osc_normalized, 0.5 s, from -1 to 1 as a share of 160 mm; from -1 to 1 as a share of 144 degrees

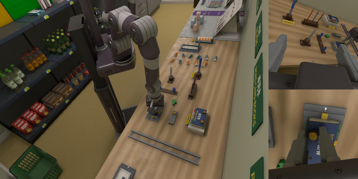R 162 -431 46, 1 2 -100, -92 38 0, 24. L 298 66 258, 41 -87 -29, -81 -49 33, 94. Base. Camera 39 -976 813, 3 71 -71, 96 -22 -17

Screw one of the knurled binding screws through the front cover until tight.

[-0.001, 0.000, 0.000, 0.002, 0.003, -0.167, 0.81, 0.000, 0.000, 0.000, 0.000, 0.000, 0.000, -1.00, 0.000, 0.000, 0.000]
